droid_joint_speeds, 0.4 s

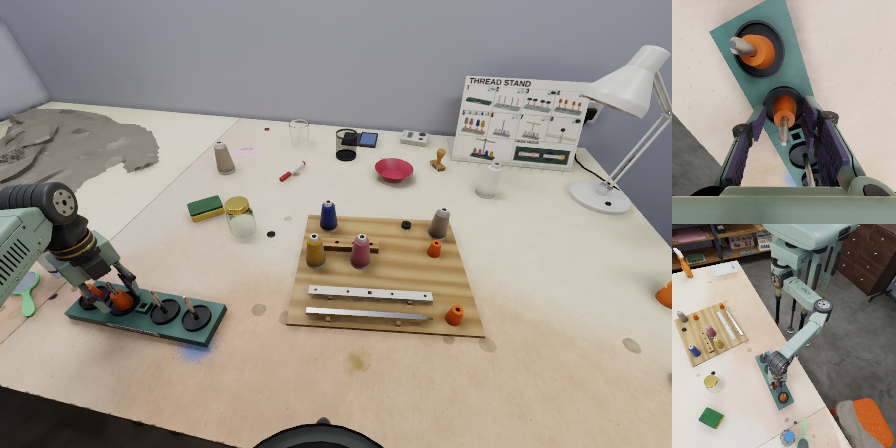R joints -83 94 90 82 86 90 -47, 667 392 810, 0 1 -100, 74 -67 0, 46. Torso joints 611. Base. Camera 239 -12 1347, 73 -11 -67, -15 -99 0

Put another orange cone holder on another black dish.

[-0.02, 0.18, -0.15, 0.10, -0.16, 0.16, -0.10, 0.61, 0.000, 0.000, 0.000, 0.000]
